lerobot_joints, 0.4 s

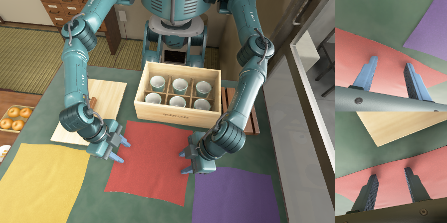R joints 80 14 -79 37 -82 75 -61, 650 -103 756, 7 40 -91, -99 16 0, 45. L joints 81 13 -81 34 -79 73 -61, 659 102 756, 10 -41 -91, 98 20 1, 46. Torso joints 237. Base. Camera 828 57 1342, -52 -5 -85, -12 99 2
{"right_j1.pos": 80.1, "right_j2.pos": 13.6, "right_j3.pos": -78.6, "right_j4.pos": 36.7, "right_j5.pos": -82.2, "right_j6.pos": 75.3, "right_j7.pos": -61.3, "right_grip.pos": 41, "left_j1.pos": 80.8, "left_j2.pos": 12.7, "left_j3.pos": -80.8, "left_j4.pos": 34.3, "left_j5.pos": -79.5, "left_j6.pos": 73.0, "left_j7.pos": -61.0, "left_grip.pos": 42, "t1.pos": 236.5, "forward.pos": 0.0, "left.pos": 0.0, "turn_left.pos": 0.0}

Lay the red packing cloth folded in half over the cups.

{"right_j1.pos": 80.0, "right_j2.pos": 13.5, "right_j3.pos": -78.6, "right_j4.pos": 36.4, "right_j5.pos": -82.2, "right_j6.pos": 75.3, "right_j7.pos": -61.6, "right_grip.pos": 37, "left_j1.pos": 80.6, "left_j2.pos": 12.7, "left_j3.pos": -80.8, "left_j4.pos": 34.4, "left_j5.pos": -79.5, "left_j6.pos": 72.8, "left_j7.pos": -61.0, "left_grip.pos": 37, "t1.pos": 236.2, "forward.pos": 0.2, "left.pos": 0.1, "turn_left.pos": 0.0}
